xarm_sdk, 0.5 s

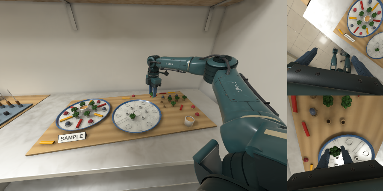R 543 -392 114, -1 0 -100, -100 10 1, 36. L 507 223 368, 0 0 -100, 0 -100 0, 110. Base. Head -32 31. Camera 106 -48 429, 73 -46 -51, -53 -85 0
right.set_servo_cartesian([543.1, -392.5, 114.2, 179.7, -0.3, -95.5])
right.set_gripper_position(275)
left.set_servo_cartesian([506.5, 223.0, 368.5, -180.0, 0.0, 0.0])
left.set_gripper_position(850)
base.move(0.0, 0.0, 0.0)
head.move(-32.1, 30.5)

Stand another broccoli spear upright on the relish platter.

right.set_servo_cartesian([546.5, -269.4, 113.2, 179.6, 0.0, -95.6])
right.set_gripper_position(258)
left.set_servo_cartesian([506.5, 223.1, 368.6, -180.0, -0.1, 0.0])
